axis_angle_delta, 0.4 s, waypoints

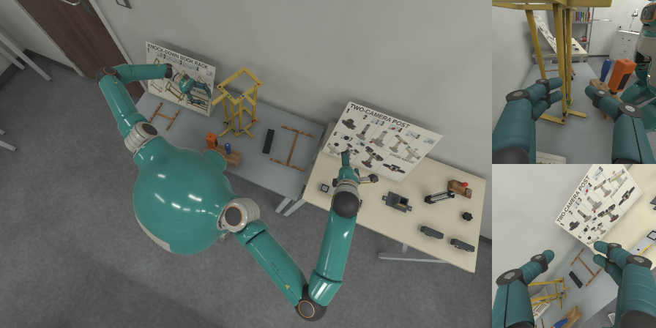R 417 -423 493, 81 14 -57, -30 -74 -60, 59, tips 0 -39 145, 12 37 146, -12 37 147. L 411 290 233, 7 -97 -22, -100 -7 -2, 33, tips 0 25 145, 12 -25 146, -12 -24 146. Base. Camera -37 -311 1295, 27 20 -94, 62 -79 1

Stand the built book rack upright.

right position: 0.0 0.0 0.1; gripper: 6.0; thumb: 0.0 0.1 0.0; index: 0.0 0.0 0.0; middle: 0.0 0.0 0.0
left position: 3.2 -0.9 -3.6; rotation: 0.72 0.69 0.11 2.0; gripper: 3.7; thumb: 0.0 0.2 0.1; index: 0.0 -0.2 0.1; middle: 0.0 -0.2 0.1
base: 0.0 0.0 0.0
